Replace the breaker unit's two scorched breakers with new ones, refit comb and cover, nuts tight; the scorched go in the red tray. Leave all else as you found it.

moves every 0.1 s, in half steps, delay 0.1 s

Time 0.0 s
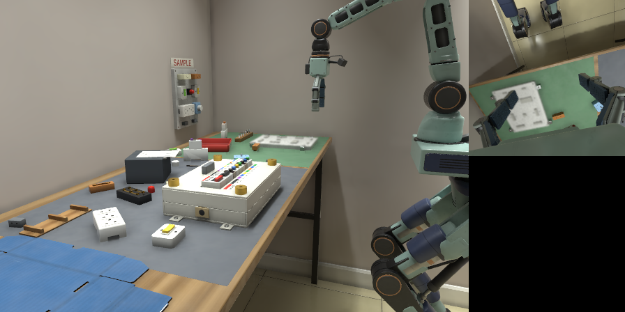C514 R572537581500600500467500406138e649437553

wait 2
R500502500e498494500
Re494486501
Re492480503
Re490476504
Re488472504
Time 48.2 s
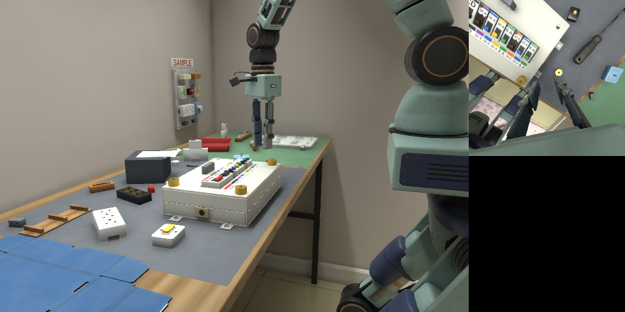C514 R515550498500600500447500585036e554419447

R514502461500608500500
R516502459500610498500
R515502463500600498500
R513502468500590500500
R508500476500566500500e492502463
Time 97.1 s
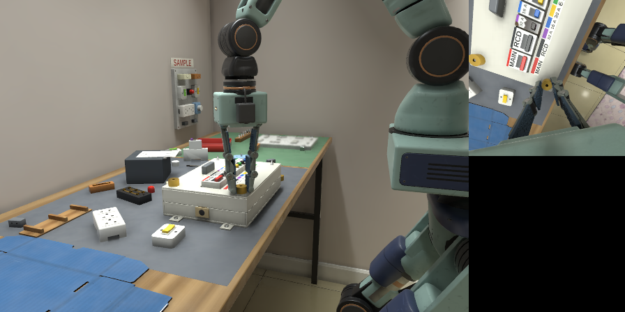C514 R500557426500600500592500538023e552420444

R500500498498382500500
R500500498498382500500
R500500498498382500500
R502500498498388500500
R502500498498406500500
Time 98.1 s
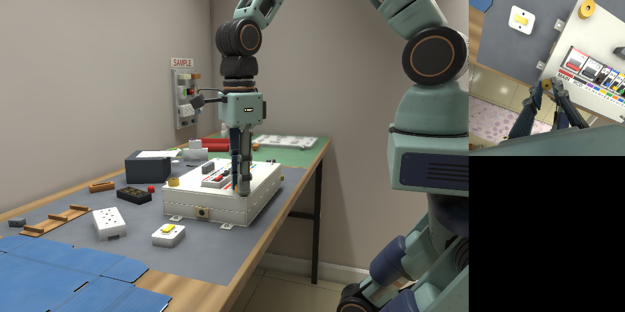C514 R499557426500600501464499593023e550425459

R500500498498502500511
hold
hold
hold
R502500502500506498500
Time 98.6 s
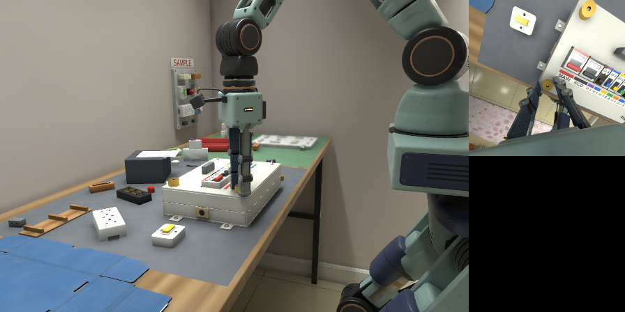C514 R499557426500600500464499593034e551425460

R502500502500532498500
R500502500500564500500
R500500500500590500500
R500500500502606500500
R500500500502618500500
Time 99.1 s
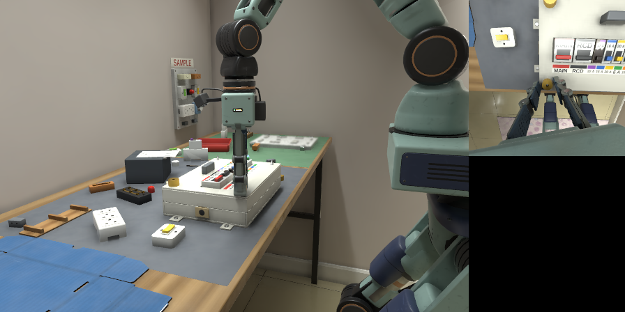C514 R500557426500600500506500600034e551423456

R500500498500618500500
R500500502500618500500
R500500502502620498500
R500500500502616498500
R500500500502618500500
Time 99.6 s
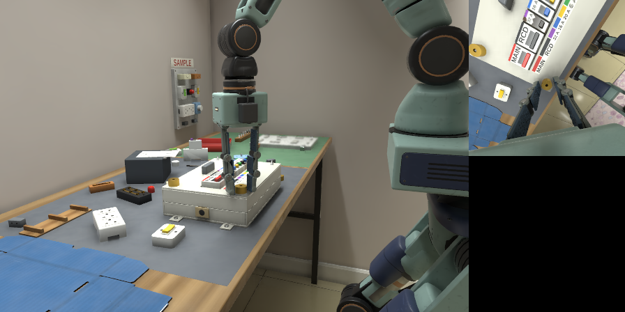C514 R500557426500600500596500528034e552420445

R500498500500616500500
R500498500500616500500
R500500500502618500500
R500500498502618500500
R500500500500616500500
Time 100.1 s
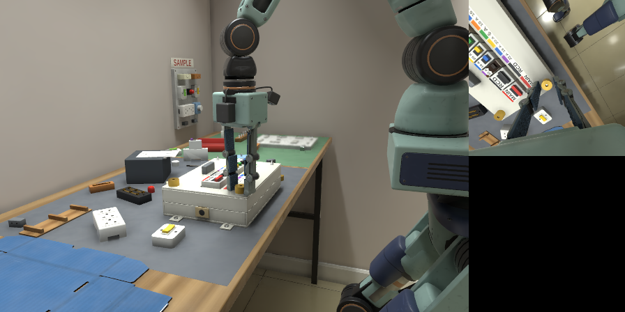C514 R500557426500600500569500427034e553418436

R500500502500618500500
R500500500500618500500
R500500498500616500500
R500500500502618500500
R500500502502616500500
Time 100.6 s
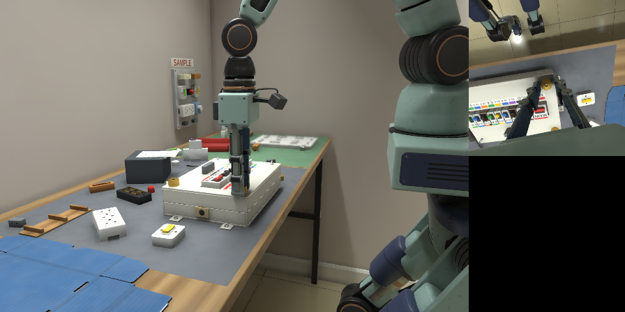C514 R500557426500600500465500406034e553418428

R500500500500616500500
R500500500500616500500
R500500500500620500500
R500500500502618502500
R500500500502614502500
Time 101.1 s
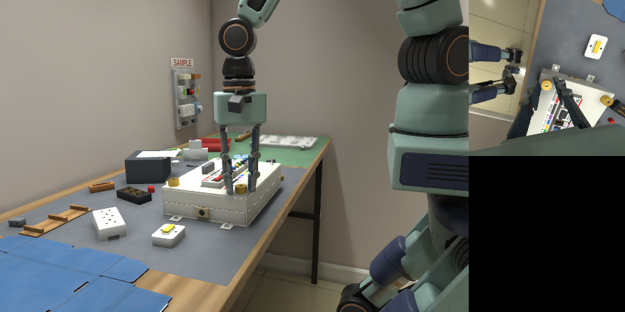C514 R500557425500600500402500479034e554419420

R500500500500618500500
R500500500500618500500
R500500500500616502500
R500500500500596502500
R500500500500570500478
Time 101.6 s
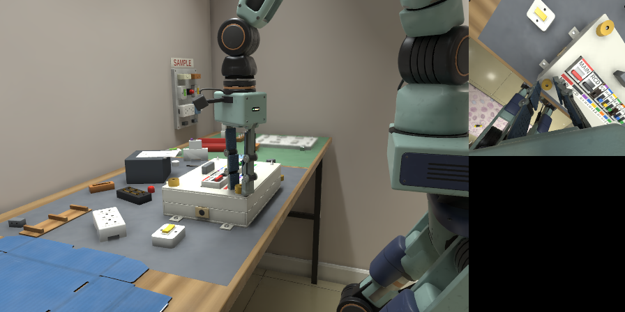C514 R500557425500600500444500583034e554420411

R500500500500538500500
R500500500500512500500
hold
hold
hold
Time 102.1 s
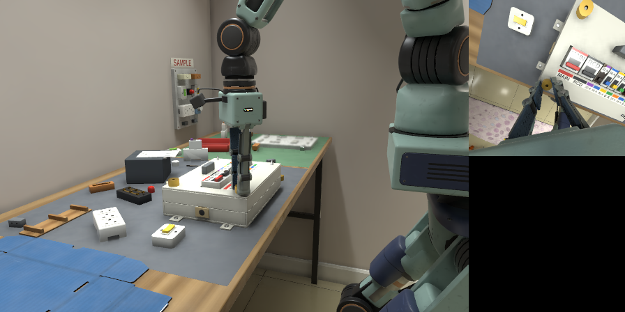C514 R500557425500600500465500594023e554421408

R500500500502494500500
R500500500502468500500
R500500500500438500500
R500500500500410500500
R500500500500390500500
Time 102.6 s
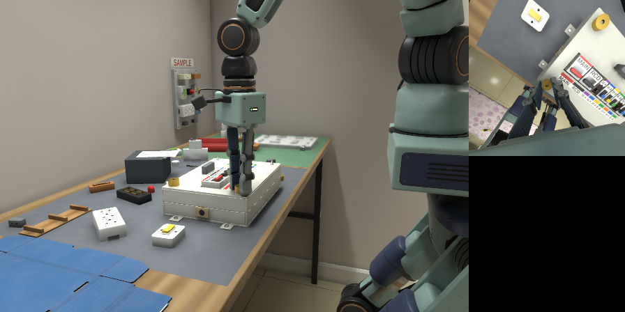C514 R500557425500600500444500583023e554420410

R500502500500382498500
R500502500500384498500
R500502502500382498500
R500502502500384498500
R500502500500382498500
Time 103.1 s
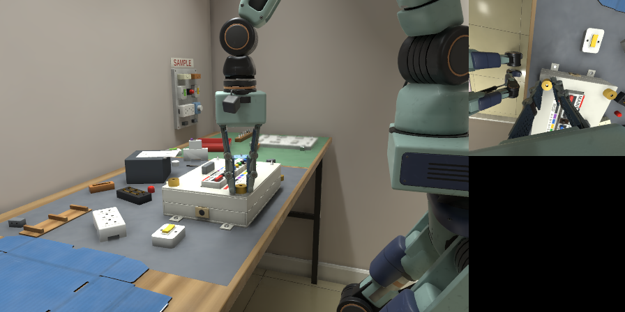C514 R500557425500600500402500479023e554418419

R498502500500384498500
R498502500500384498500
R498502500500384498500
R498502500500384498500
R498502500500380500500
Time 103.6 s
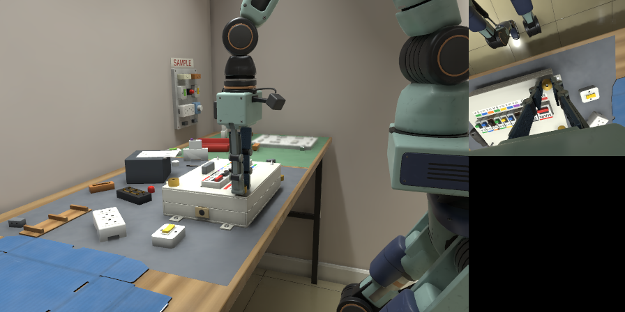C514 R500557426500600500475500403023e553418427

R498502500500382500500
R498502498500382500500
R498502498498384500500
R498502498498380498500e496504525
R498502498500384500500
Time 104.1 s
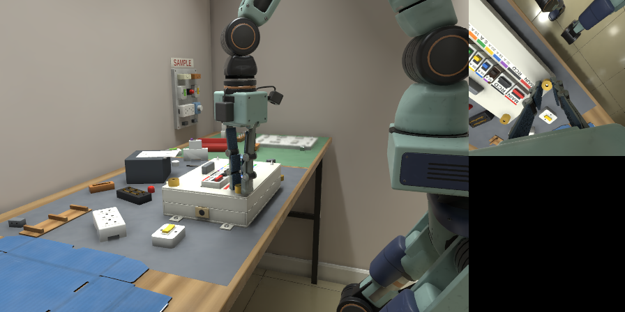C514 R500557426500600500576500435023e553418436

R498502498500384500500
R498502498498382500500
R500502498498380500500
R499502496498382500500
R499502496498384500500
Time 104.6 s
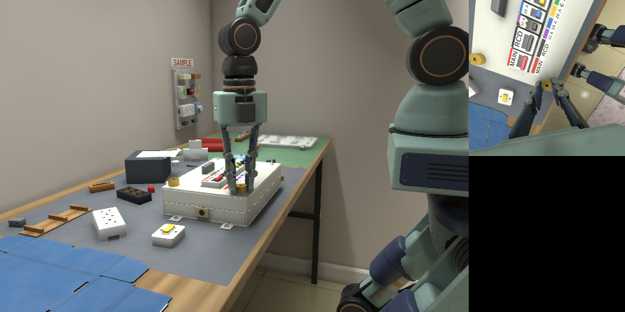C514 R500557426500600501592500539023e552419443

R500502498498384500500
R500502498498384500500
R500504498498380500500
R500504498498386498500
R500502498498404498500
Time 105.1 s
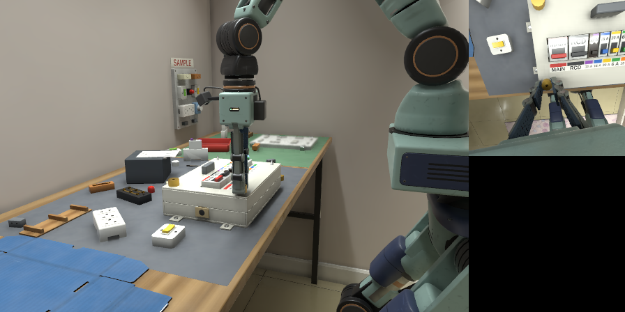C514 R499557426500600501507499600023e551422454

R500502498498428500500
R500502498498462500500
R500502498498488500500
hold
hold
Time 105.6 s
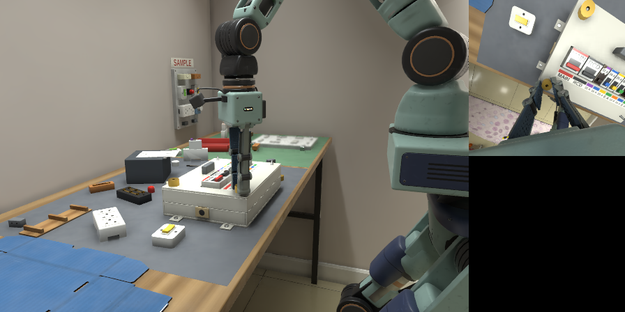C514 R499557426500600501464499593023e551425460

R500502498498500500511
hold
hold
R502502502
R502502502500518500500
R500500502500550500500
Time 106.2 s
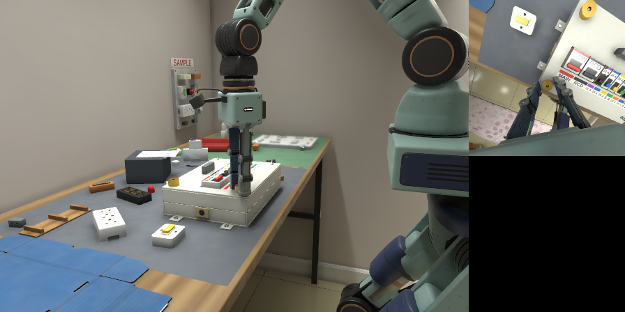C514 R499557426500600500463500593034e551425460

R500500500500580498500
R500500498500602498500
R500500500502614500500
R500498500502616500500
R500498500502616500500
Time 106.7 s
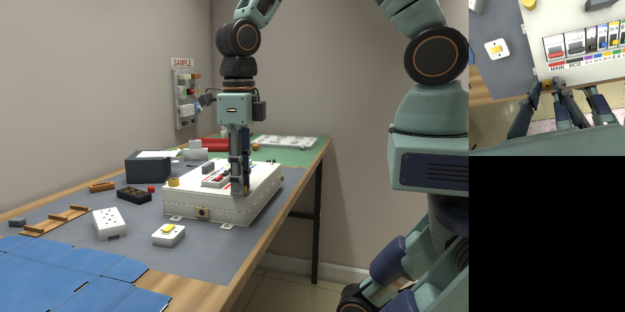C514 R499557426500600500539500592034e551422452

R500500500502618500500
R500500500500618500500
R500500500500616500500
R500500500500616498500
R500500500500616500500
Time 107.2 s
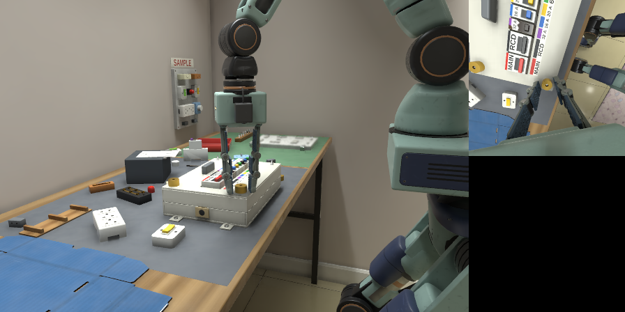C514 R500557426500600500600500506034e552419442

R500500500502616500500
R500500500502614498500
R500500500500616500500
R500500500500618500500
R500498500500618500500
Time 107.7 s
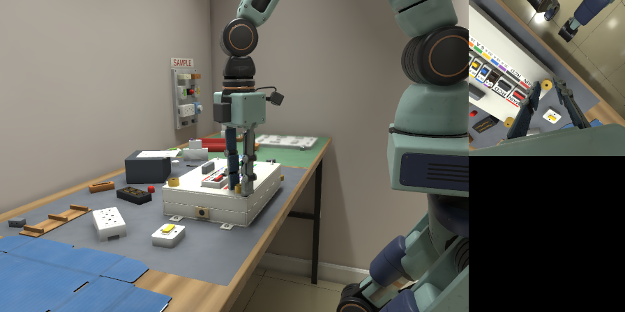C514 R499557426500600500551500414034e553418434

R498500500502614500500
R500500500502616500500
R502500500500620500500
R502500502500618500500
R500500500500616500500
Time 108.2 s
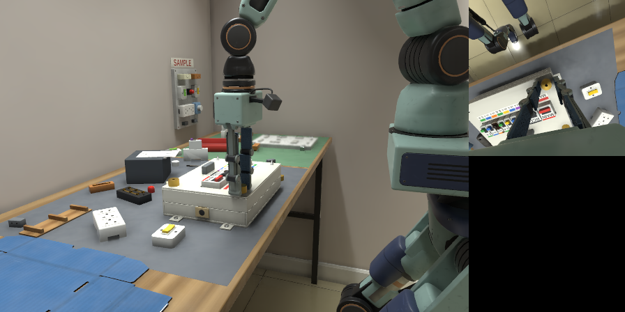C514 R500557425500600500445500416034e553418426

R500500500500616500500
R500498500502616500500
R500498500502618500500
R498500500500616502500
R500502500500616502500
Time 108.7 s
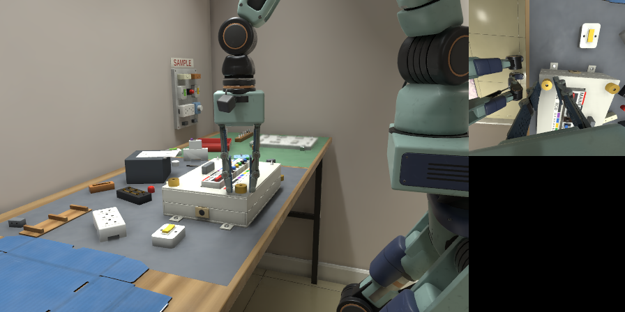C514 R500557425501600500401500512034e554419418

R502500500500618500500
R500500500500604500500
R500500500502586500500
R500500500502554500478
R500500500500524500500
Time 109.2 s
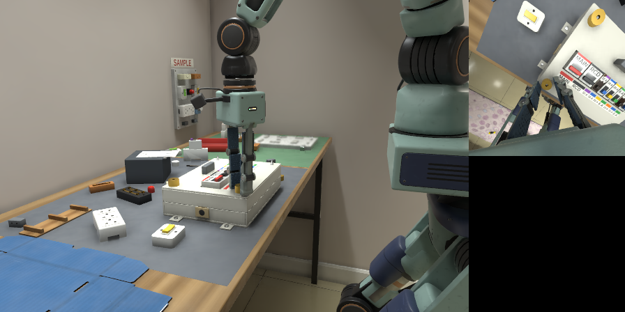C514 R500557425500600500450500586034e554420409

hold
R500500500
hold
hold
R500500500500482500500
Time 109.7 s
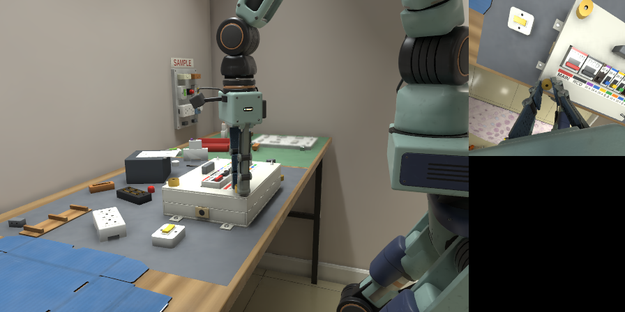C514 R500557425500600500465500594023e554421408

R500500500500452500500
R500500500500422500500
R500500500500398500500
R500500500500386500500
R500500500500384500500
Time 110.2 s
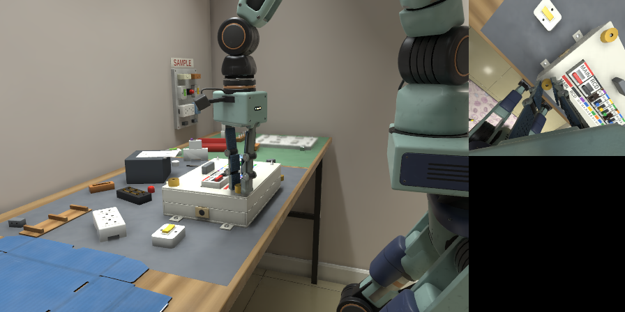C514 R500557425500600500422500562023e554419413

R500500500500382498500
R500500500500382498500
R498500500500384500500
R498500500500384498500
R498500500500384498500
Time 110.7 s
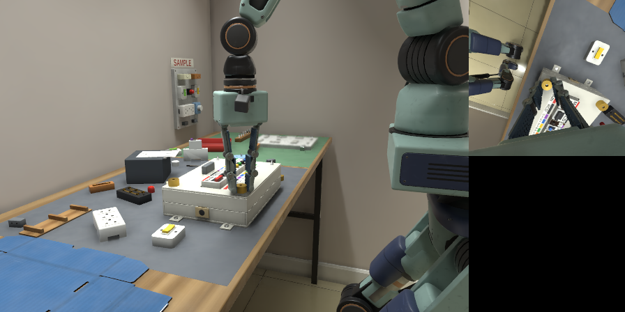C514 R500557425500600501409500458023e554418422

R498500500498384498500
R498500500500384498500
R498500500500382500500
R498500500500382500500
R498500500500382500500
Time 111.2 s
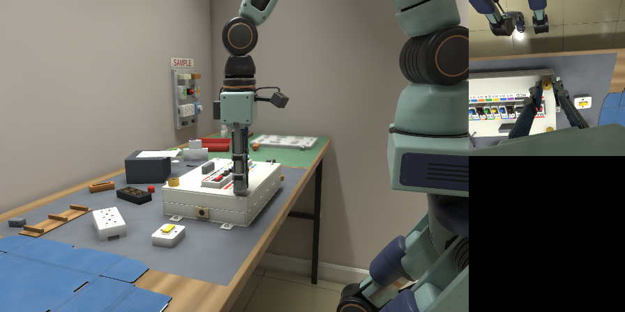C514 R500557426500600500486500401023e553418430

R498500498498382500500
R498500498498386500500
R498500498498382500500e497502523
R498500498498382500500
R498500498498382500500
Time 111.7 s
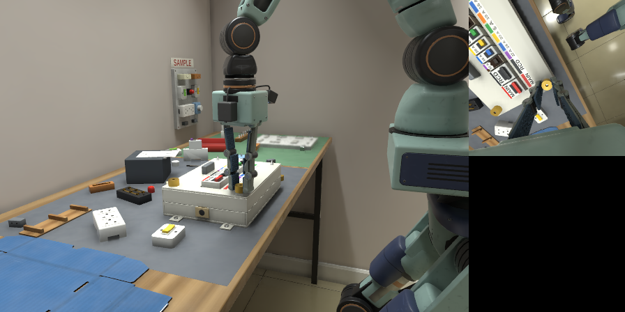C514 R500557426500600501582500443023e553418437

R498500498498384500500
R498500498498382500500
R498500498498382500500
R498500498498382500500
R498500498498382500500
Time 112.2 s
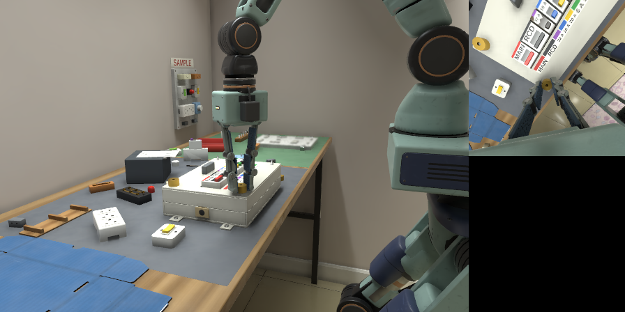C514 R500557426500600501582500557023e552420446

R500500498498384500500
R500500498498384500500
R500500498498396500500
R500500498498414500500
R500500498498446500500
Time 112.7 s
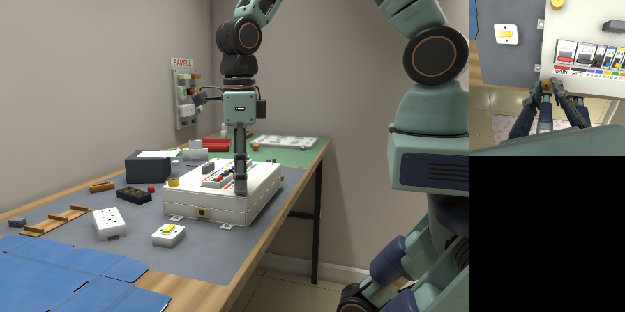C514 R499557426500600501497499600023e551423457

R500496498500476500500e499510522
R500494498
R500492500
R500494500
hold
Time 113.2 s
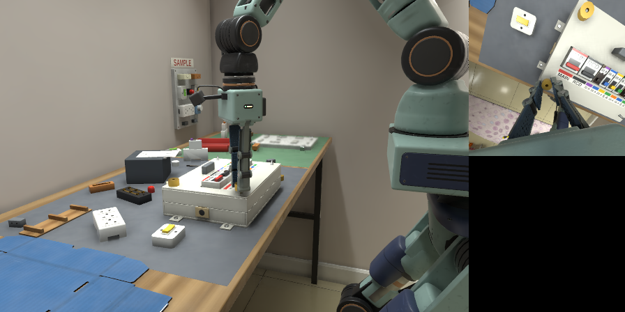C514 R499555426500600500464500593023e552425461

hold
R500496500
R500490498500506500500
R497482496500520500500
R497478494500540500500
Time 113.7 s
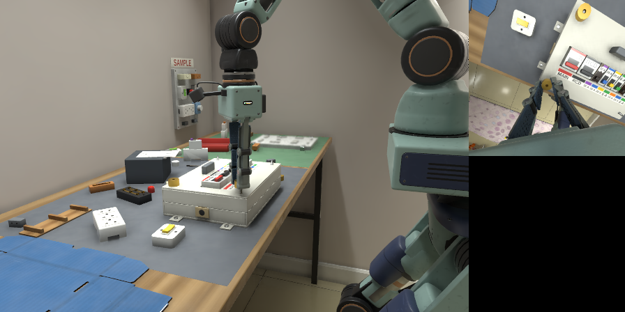C514 R499554426500600500467500594023e552424461

R496478486500566498500
R495482479500586498500
R491488471502600500500
R489494465502606500500
R489500465500606500500
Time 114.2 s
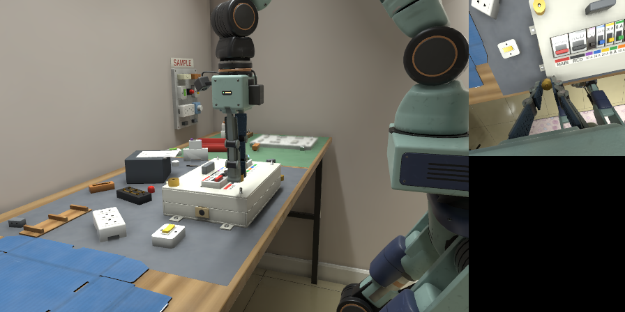C514 R498549420500600501539499592023e554420452

R489504465500608500500
R491508469500608500500
R492516475500608500500
R493524481500608500500
R496532484500610500500
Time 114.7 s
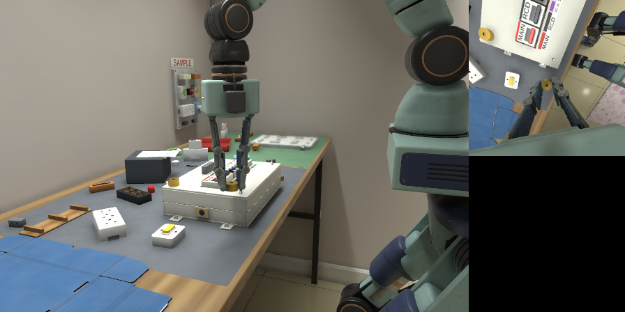C514 R495552412500600500599500516023e551420440

R496534484502608500500
R496534486502606500500
R494536489500594500500
R498544490500580500500
R499550494500556500500
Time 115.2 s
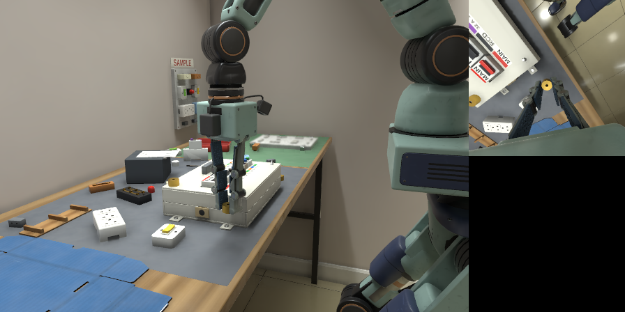C514 R494561408500600500571500429023e545423430

R499552496500532500500
R500546498
R500536498500504502500
R500522500
R502510500
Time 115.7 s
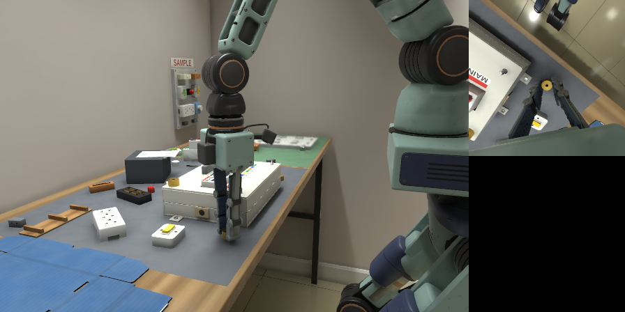C514 R493573407500600500554500416023e537429425

hold
R500500500500500500513
hold
hold
hold
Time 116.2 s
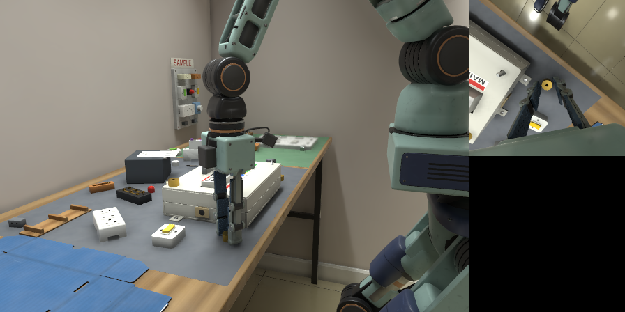C514 R494574407500600500553500416036e536430424

hold
hold
R500490500500502500500
R500480502500508500500
R497466505500526500500
R491456509500548498500
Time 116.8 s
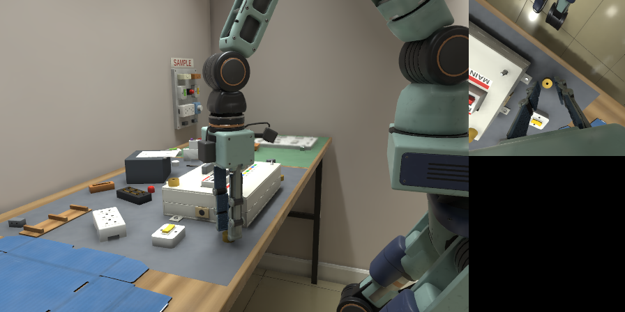C514 R494571408500600500549500413036e538429425

R486448512500574500500
R484450517500596500500
R482450517500604500500
R481450519500610500500
R481454519502610500500
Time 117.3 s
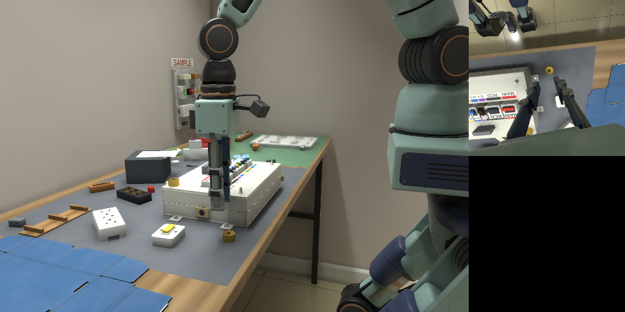C514 R490558411500600500471500404036e546423422

R479460521502610500500
R476472526500608500500
R471482533500612500500
R467494535500610500500
R463498538500608500500
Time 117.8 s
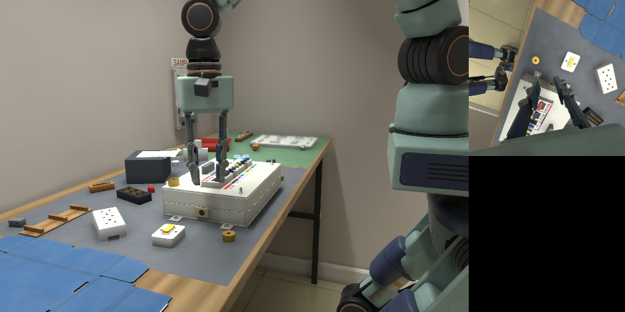C514 R483549418500600500403500476036e549421418

R462500542500612500500
R460502541502610502500
R460502541502610502500
R462502540500610502500
R462502542500612502500
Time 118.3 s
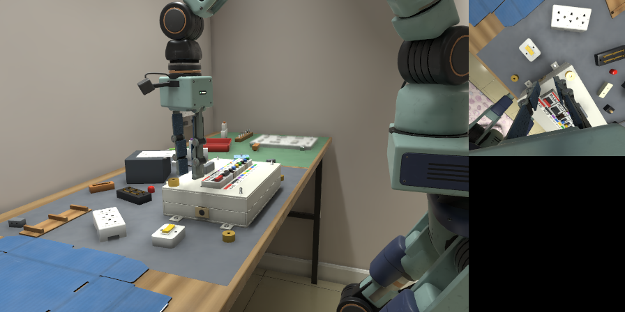C514 R472549429500600500431500572036e542427413

R464502540500606500500
R465500538500602500500
R469500533502592502500
R477500522502566502500
R484502515500540502500
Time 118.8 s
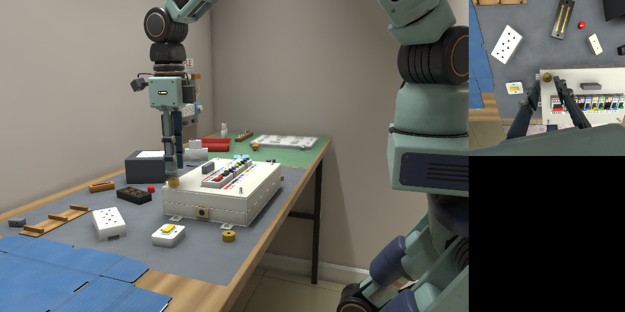C514 R463550439500600500517500599036e534436408

R493502509500520500500
R499500504
hold
hold
R500502498
R502506498
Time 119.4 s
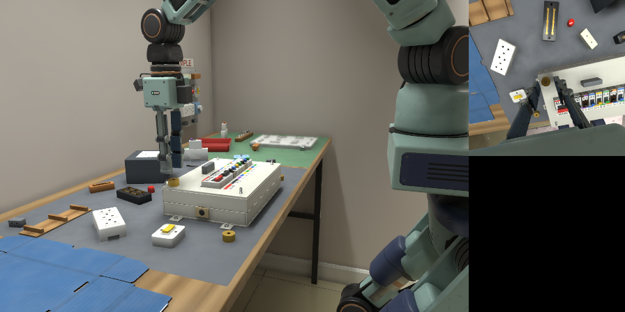C514 R462550440500600500529500596036e532438408

R504510497
R503514495
R501520496
R501522496
R502522498
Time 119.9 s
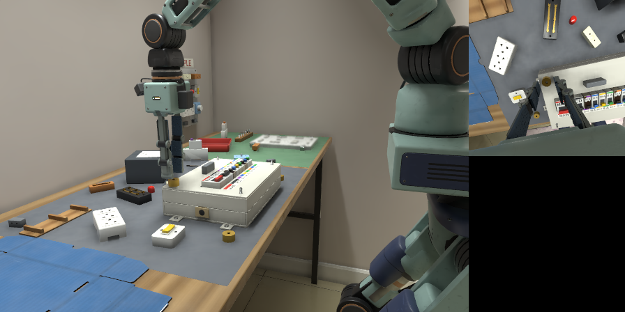C514 R462553439500600500529500596036e531439407

R502518500
R502514500
R500508500
hold
R500500500
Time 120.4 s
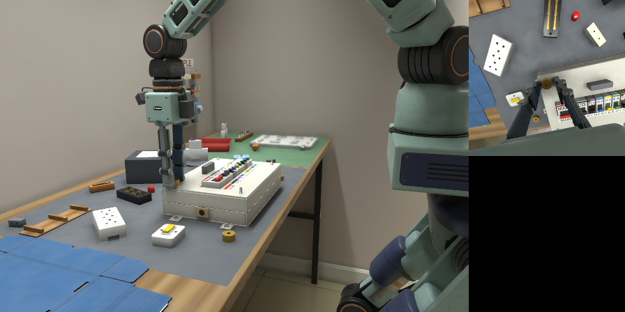C514 R463557439500600500529500596036e530441407

R500500500500500500476
hold
hold
hold
hold
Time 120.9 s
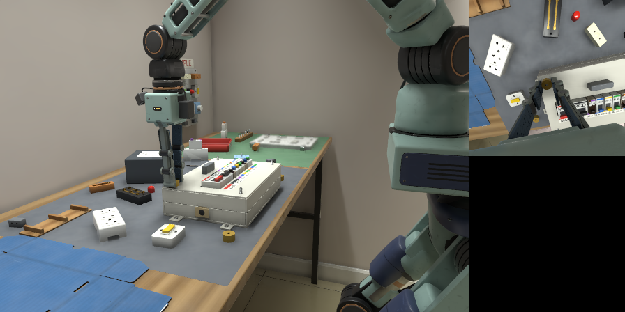C514 R463557439500600500529500596024e530441407

hold
hold
hold
R500500500500470500500
R500500500500438500500
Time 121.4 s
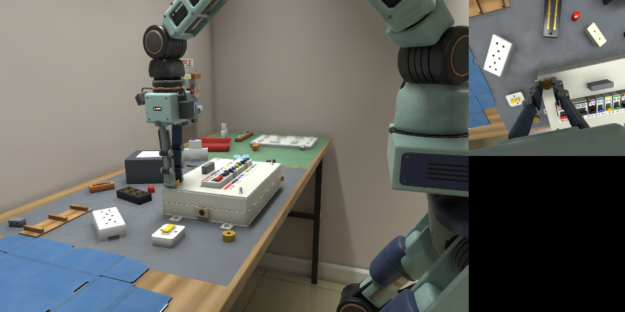C514 R463557439500600500527500596023e530441407

R500500500500412500500
R500500500500396500500
R500500500500390500500
R500500500500386498500
R500500498500386498500
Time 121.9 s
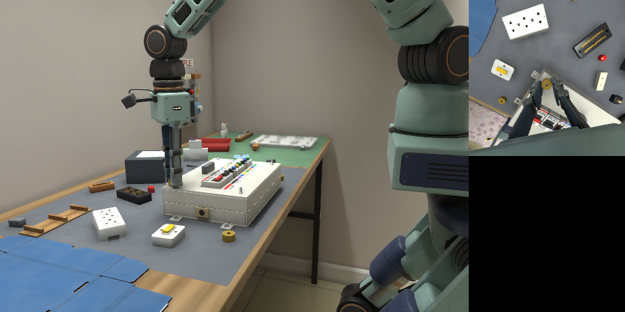C514 R463557439500600500441500581023e530437415

R502502498500390498500
R502502498498388498500
R502502498498388498500
R502502498498388498500
R502502498498390498500
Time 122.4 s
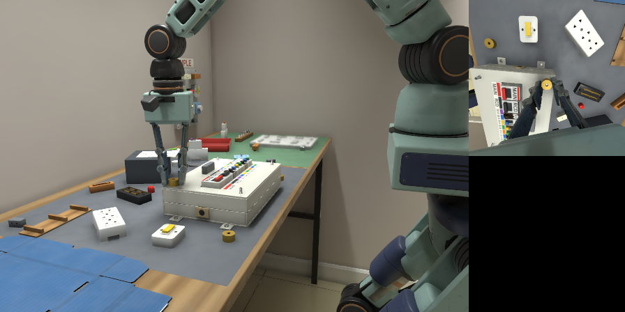C514 R462557439500600501400500499023e531435424

R502502498498388498500
R502502498500390498500
R502502498500388498500
R502502498499390496500
R502502498499388496500
